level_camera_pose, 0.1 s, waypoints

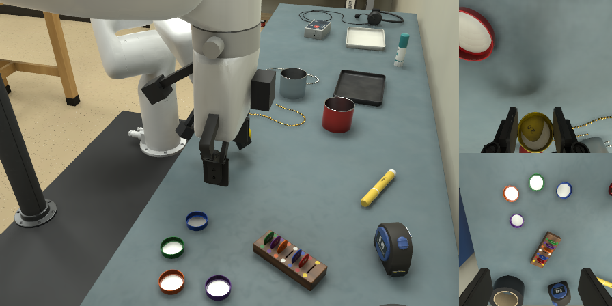R -6 331 459, 0 100 0, 28 0 96, 89. L 9 493 760, 29 93 24, -46 -8 88, 39. Camera 552, -1 58 81, 100 1 0
R499583365500600500528500596089 L502623440529593524454492588039

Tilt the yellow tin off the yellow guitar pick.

L501627442549581533448496585029
